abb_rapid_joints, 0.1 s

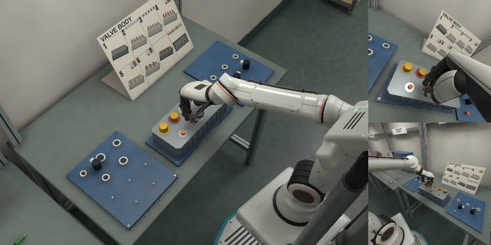R joints -21 -20 125 -33 48 24, 497 136 132, 1 3 -100, 100 -6 1, 5, tips 22 53 177, 34 76 178, 9 82 178, -14 59 82, -31 59 74. Torso joints 387. Base. Camera -111 679 1224, 45 -38 -81, -64 -77 0
MoveAbsJ [-20.9,-20.0,125.2,-33.0,48.1,23.6], vmax, fine, tool0;
g_MoveTo 5.1;
Set_thumb [21.7,52.7,176.7];
Set_index [33.6,76.4,178.5];
Set_middle [8.6,81.7,177.8];
Set_ring [-14.3,59.4,82.0];
Set_little [-30.8,58.7,74.3];
Set_torso [387.1];
Set_base [0.0,0.0,0.0];

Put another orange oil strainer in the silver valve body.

MoveAbsJ [-14.6,-20.1,126.8,-28.4,44.2,17.1], vmax, fine, tool0;
g_MoveTo 0.0;
Set_thumb [22.4,59.5,174.8];
Set_index [32.7,73.3,177.5];
Set_middle [8.3,78.5,177.0];
Set_ring [-14.6,59.7,81.9];
Set_little [-30.3,58.6,74.1];
Set_base [-0.1,-0.1,0.0];
